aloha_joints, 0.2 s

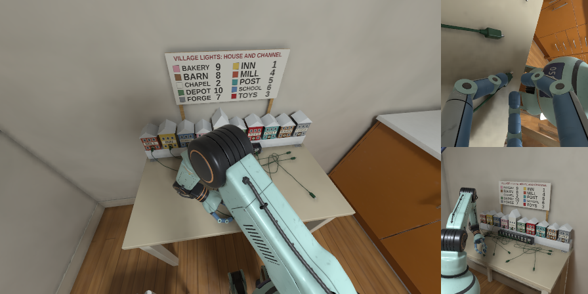R joints -35 47 101 154 -79 47, 287 114 838, -38 -72 -58, -88 8 47, 23, tips 0 -20 147, 17 9 147, -17 10 146. Torso joints 253. Base. Camera 54 198 1503, 69 -10 -71, -14 -99 0
[-0.605, 0.824, 1.755, 2.687, -1.375, 0.828, 0.16, 0.000, -0.020, 0.147, 0.017, 0.009, 0.147, -0.017, 0.010, 0.146, 0.253, 0.000, 0.000, 0.000]

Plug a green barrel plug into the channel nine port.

[-0.590, 0.846, 1.767, 2.676, -1.344, 0.829, 0.16, 0.000, -0.020, 0.147, 0.016, 0.009, 0.146, -0.017, 0.010, 0.146, 0.253, 0.000, 0.000, 0.000]
